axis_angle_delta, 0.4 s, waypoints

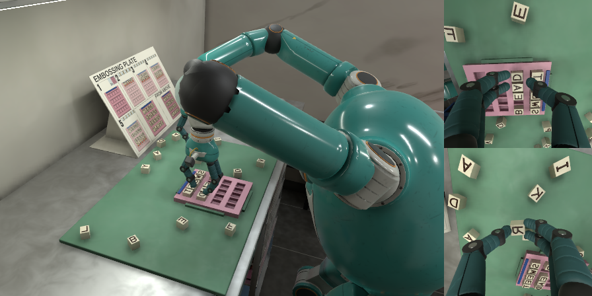R 545 -110 74, 1 0 -100, -96 -26 -1, 19, tips 0 -19 145, 12 17 147, -12 17 147. L 430 113 74, 0 1 -100, 100 -9 0, 26, tips 0 22 145, 12 -21 146, -12 -21 147. Base. Camera 160 813 635, 25 -82 -51, -94 -33 6

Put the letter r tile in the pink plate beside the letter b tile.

right position: -8.9 10.7 -0.1; rotation: 0.01 0.01 -1.00 10.8; gripper: 0.4; thumb: 0.0 1.0 -0.3; index: 0.0 -0.9 -0.3; middle: 0.0 -0.9 -0.3
left position: 0.6 7.9 -0.8; rotation: 0.02 -0.05 -1.00 9.3; gripper: 2.6; thumb: 0.0 0.0 0.0; index: 0.0 0.0 0.0; middle: 0.0 0.0 0.0
base: 0.0 0.0 0.0
